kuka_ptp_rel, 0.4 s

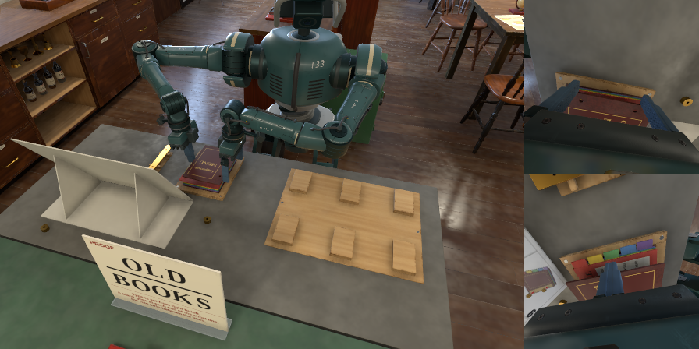R joints 105 86 -112 130 -88 77 -42, 321 -313 57, 1 15 -99, -100 8 0, 0. L joints 76 -12 -83 86 75 -96 0, 334 -162 58, 1 -5 -100, 100 -9 1, 110. Torso joints 343. Base. Camera 1170 125 820, -72 -16 -67, -23 97 1

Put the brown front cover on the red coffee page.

R: PTP_REL {A1 -0.21, A2 3.28, A3 0.31, A4 0.43, A5 -0.33, A6 0.62, A7 -2.78}
L: PTP_REL {A1 -0.02, A2 -2.50, A3 -0.30, A4 -2.00, A5 -0.09, A6 -0.22, A7 0.76}
L: GRIP(109.6)
